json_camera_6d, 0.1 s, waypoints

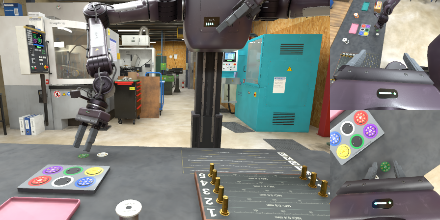R -266 115 670, -28 93 -23, -83 -11 55, 46. L 203 -288 707, -74 67 11, -1 -18 98, 110. Camera 277, 1 -98 -19
{"right": {"position": [-0.266, 0.115, 0.670], "rotation": [-0.488, -0.342, -0.803, -0.828, -0.111, 0.550], "gripper": 0.046}, "left": {"position": [0.203, -0.288, 0.707], "rotation": [-0.676, -0.724, -0.140, -0.013, -0.179, 0.984], "gripper": 0.110}}

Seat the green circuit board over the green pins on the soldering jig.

{"right": {"position": [-0.265, 0.133, 0.674], "rotation": [-0.487, -0.342, -0.804, -0.828, -0.111, 0.549], "gripper": 0.046}, "left": {"position": [0.203, -0.287, 0.707], "rotation": [-0.675, -0.724, -0.140, -0.013, -0.178, 0.984], "gripper": 0.110}}
